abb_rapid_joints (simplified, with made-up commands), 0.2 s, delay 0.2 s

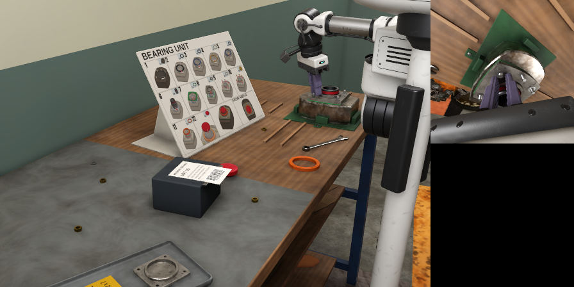R joints 76 104 -89 90 -87 98 -57, 698 -322 945, -7 -21 -97, 94 -33 0, 14. Torso joints 579. Base. Camera -245 845 1360, 72 -58 -38, -63 -78 0
MoveAbsJ [76.3,104.2,-89.0,90.3,-86.7,97.8,-57.4], v10, fine, tool0;
g_MoveTo 14.1;
Set_torso [579.1];
Set_base [0.0,0.0,0.0];

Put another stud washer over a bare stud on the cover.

MoveAbsJ [76.3,103.8,-89.5,90.6,-87.1,97.4,-57.2], v10, fine, tool0;
g_MoveTo 11.3;
Set_base [-0.1,-0.2,0.0];
